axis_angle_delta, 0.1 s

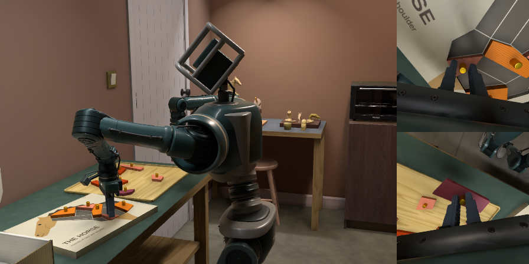R 302 -264 162, 0 -1 -100, -61 79 0, 12. L 404 144 41, -1 -1 -100, 69 -73 0, 22. Base. Camera -378 1424 616, 32 -93 -20, -94 -33 -2

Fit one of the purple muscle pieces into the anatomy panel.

right position: 1.0 2.5 -0.4; rotation: 0.00 0.00 1.00 2.0; gripper: 0.0
left position: -0.1 0.2 2.5
base: 0.0 0.0 0.0
